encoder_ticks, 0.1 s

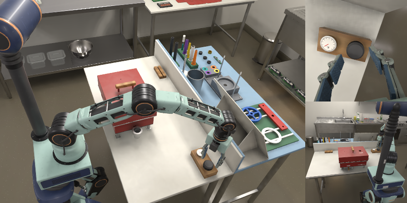R joints 21 55 2 60 -2 65 -49, 638 -219 900, 0 0 -100, 50 -87 0, 66. Torso joints 339. Base. Camera 68 -723 1940, 30 65 -70, 93 -37 6
2288,2669,2076,2730,2025,2792,1496,66,339,0,0,2048

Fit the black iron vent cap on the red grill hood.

2287,2681,2076,2739,2025,2772,1498,66,339,0,0,2048
